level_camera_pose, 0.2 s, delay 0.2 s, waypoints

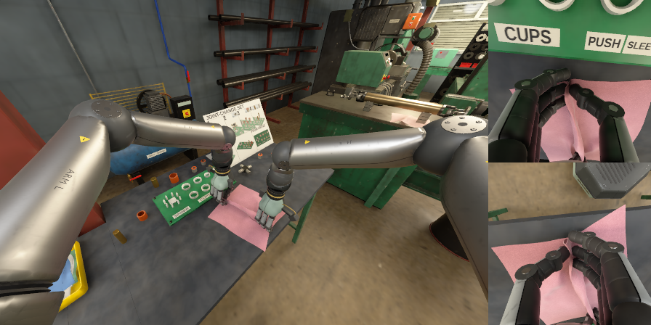R 89 552 347, -8 99 -8, -71 -12 -70, 0, tips 0 -8 144, 23 8 147, 0 9 146, -23 8 147. L -89 554 467, -5 100 -5, 71 7 70, 0, tips 0 8 143, 23 -8 146, 0 -9 146, -23 -8 146. Base. Head 6 37. Camera 560, 0 61 79, 100 0 0
R522638337492599492429488430000t500500500i500500500m500500500r500500500 L478638367495600495571507570000t500500500i500500500m500500500r500500500 B500500500 E500500

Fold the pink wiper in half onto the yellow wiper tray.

R522637336495600495432493427000t500507497i500499500m500493497 L478637366496600495568507573000t500493497m500507498 E499502
